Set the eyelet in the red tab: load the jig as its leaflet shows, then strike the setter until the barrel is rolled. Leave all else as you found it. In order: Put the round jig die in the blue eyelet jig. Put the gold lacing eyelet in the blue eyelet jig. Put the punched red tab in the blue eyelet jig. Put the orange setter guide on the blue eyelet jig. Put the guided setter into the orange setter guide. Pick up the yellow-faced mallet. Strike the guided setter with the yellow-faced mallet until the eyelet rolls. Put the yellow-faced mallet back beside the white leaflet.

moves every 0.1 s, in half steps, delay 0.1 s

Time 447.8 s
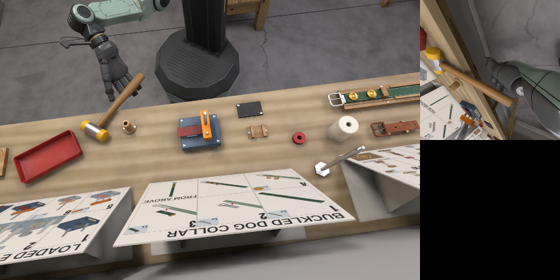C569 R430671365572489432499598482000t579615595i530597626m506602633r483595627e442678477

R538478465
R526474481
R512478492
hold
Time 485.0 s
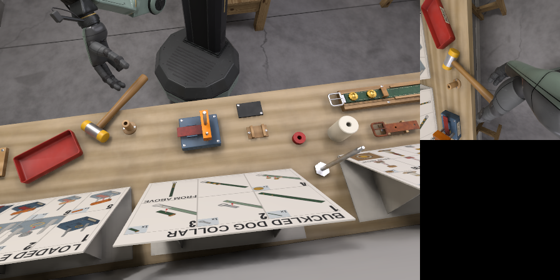C569 R425662370576530442453587484086t520503650i531607650m508610650r486548580e437674468

R498472467487456527500t500505499i500490500m500489500
R498474467485456529500t500508500i500489500m500489500
R498476470484454527500t500510500i500489500m500489500
R498478470484454527500t500511500i500495500m500489500
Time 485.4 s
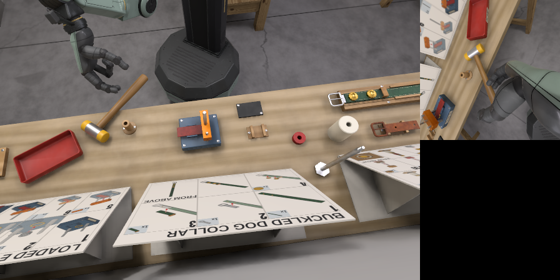C569 R425657363584542467447572456067t520509649i531593650m508596650r486548580e431667457

R497480471484454527500t500510500i500495500m500495500
R498480473482454526500t500510500i500497500m500495500
R496482474482454526500t500505500i500499500m500499500
R495486475482456526500t500505499i500495499m500495499r500500499
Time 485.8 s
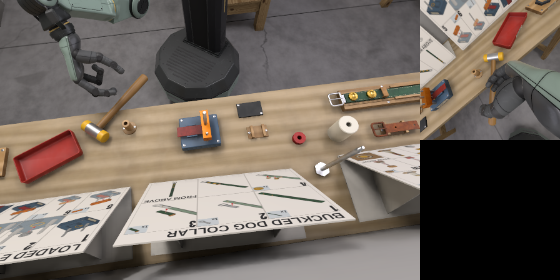C569 R424653358582556492455555429047t520521649i531587650m508587650r486548580e426659447

R495488475481456524500t500500499i500499500m500499500
R495490475483454523500t500503500
R493490477481454524500t500504500i500499500m500499500
R493492477480454523500t501512499i499495499m500495499r500501497
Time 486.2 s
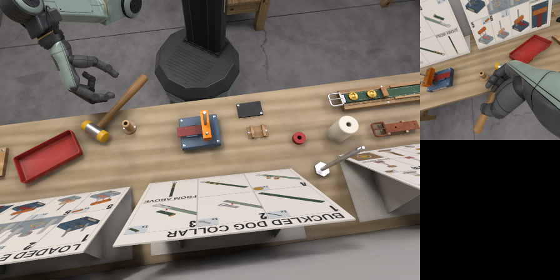C569 R423652354572569509473539412043t520523648i531585650m508585650r486548579e423651439

R493494477480454523500t500501500i500501500m500501500r500500501
R492496478480454523500t500499500
R492500478479454521500t499496501
R490502477479452521500i500501500
